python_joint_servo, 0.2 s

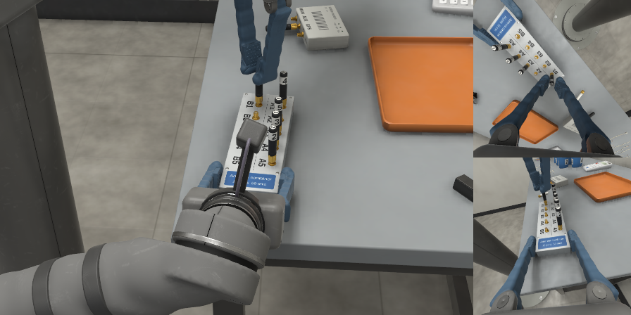R joints 20 23 -24 102 -121 109 -103, 404 -22 24, -28 86 -42, 95 31 0, 69. L joints 78 40 -82 134 -136 118 111, 347 122 84, 0 0 -100, -85 53 0, 13. Camera 694 -627 604, -35 69 -63, 90 45 -1
right.servo_j([0.343, 0.407, -0.415, 1.779, -2.118, 1.898, -1.799])
right.gripper.move(0.069)
left.servo_j([1.370, 0.703, -1.437, 2.341, -2.374, 2.067, 1.941])
left.gripper.move(0.013)

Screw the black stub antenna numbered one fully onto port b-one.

right.servo_j([0.344, 0.407, -0.417, 1.778, -2.118, 1.899, -1.801])
right.gripper.move(0.059)
left.servo_j([1.287, 0.691, -1.352, 2.342, -2.460, 2.170, 2.406])
